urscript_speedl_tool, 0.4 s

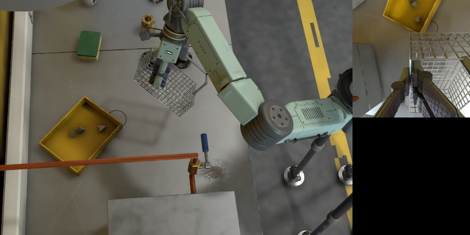R 12 1262 741, -25 88 -41, 12 45 89, 3. Camera 1475, 4 89 45, 100 -5 0

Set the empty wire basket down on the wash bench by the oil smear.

speedl(in_tool([-0.096, 0.062, 0.000, -0.29, -0.09, 0.67]), a=5)
rq_move(255)
